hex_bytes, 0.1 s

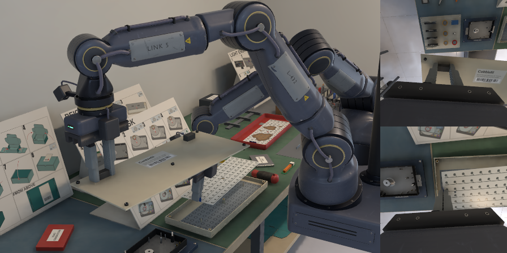R 4 643 1218, -11 99 8, 51 -1 86, 0. L -176 394 851, 1 100 0, 66 -1 75, 27. Base. Camera 754, -1 34 94, 100 2 0

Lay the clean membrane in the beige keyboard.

7FB7FF7FD800800800FFF7F98017FF800800800FE27E286A7D5
